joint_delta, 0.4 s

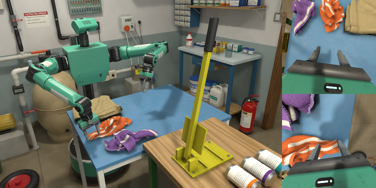R joints 101 25 -123 66 -60 65 23, 734 -194 847, -2 14 -99, 13 -98 -14, 62. L joints 102 50 -96 100 106 -66 -45, 634 194 1000, 17 -41 -90, -98 0 -18, 60. Torso joints 565. Base. Camera 1854 -437 1586, -81 41 -41, 47 88 -5

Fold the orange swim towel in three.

R500496501498501502502479 B500500500
